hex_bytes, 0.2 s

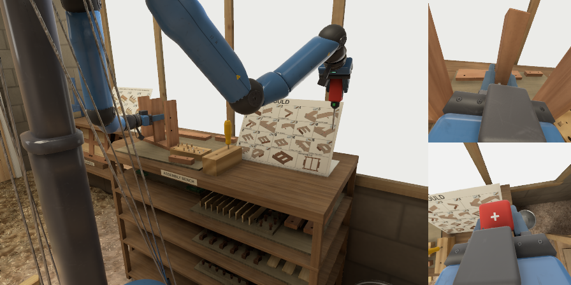R 429 120 985, 39 71 59, 83 0 -55, 46. L -297 295 1439, 72 0 69, 69 1 -72, 22. Base. Camera 455, -1 30 95, 100 3 0

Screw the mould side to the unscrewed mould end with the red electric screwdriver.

8008008008008008009C8853801807800800800FFA800800800
